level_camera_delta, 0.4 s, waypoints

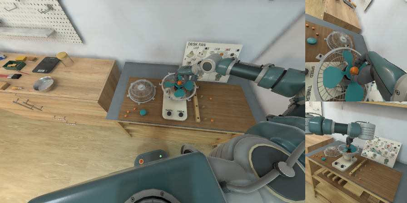R 176 510 434, 1 100 1, -76 0 65, 23, tips 15 28 125, 24 65 126, 6 67 126, -10 40 66, -22 39 59. Base. Head -14 60. Camera 723, 0 87 49, 100 0 0

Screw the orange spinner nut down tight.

R500501499500548500482t503532487i497483493m499481492r500500496l501501497 B500500500
